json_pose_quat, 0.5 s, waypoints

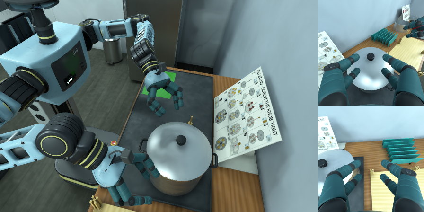R 584 -398 1111, 76 0 -64, 0 -100 0, 44, tips 19 -30 131, 19 30 131, -19 29 131, -19 -30 131. L 581 -140 1111, 63 -62 -46, -70 -71 0, 50, tips 19 33 131, 19 -33 131, -19 -34 131, -19 33 131. Base. Camera 631 -539 1556, -14 66 -74, 96 27 5
{"right": {"position": [0.584, -0.398, 1.111], "rotation": [0.001, -0.907, 0.001, -0.422], "gripper": 0.044, "thumb": [0.019, -0.030, 0.131], "index": [0.019, 0.030, 0.131], "middle": [-0.019, 0.029, 0.131], "ring": [-0.019, -0.030, 0.131]}, "left": {"position": [0.581, -0.140, 1.111], "rotation": [0.197, 0.791, -0.326, 0.479], "gripper": 0.050, "thumb": [0.019, 0.033, 0.131], "index": [0.019, -0.033, 0.131], "middle": [-0.019, -0.034, 0.131], "ring": [-0.019, 0.033, 0.131]}, "base": [0.000, 0.000, 0.000]}

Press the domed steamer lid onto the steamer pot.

{"right": {"position": [0.584, -0.398, 1.110], "middle": [-0.019, 0.030, 0.131], "ring": [-0.019, -0.029, 0.131]}, "left": {"position": [0.580, -0.138, 1.112], "rotation": [0.196, 0.792, -0.328, 0.476], "middle": [-0.019, -0.033, 0.131]}}
